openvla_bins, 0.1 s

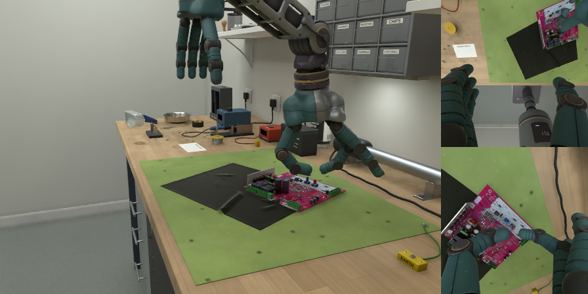R 256 70 938, 13 93 33, 99 -10 -10, 19, tips 0 -25 208, 37 147 220, 0 22 211, -37 148 219. L -51 -215 1005, 0 97 26, 34 24 -91, 202, tips 0 120 232, 37 -117 234, 0 -117 234, -37 -117 234. Camera 353, 0 -97 -26

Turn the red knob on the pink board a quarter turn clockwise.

125 115 123 128 128 128 26 128 128 128 128 130 126 128 128 128 128 130 126 128 128 128 128 128 128 255 128 128 128 128 128 128 128 128 128 128 128 128
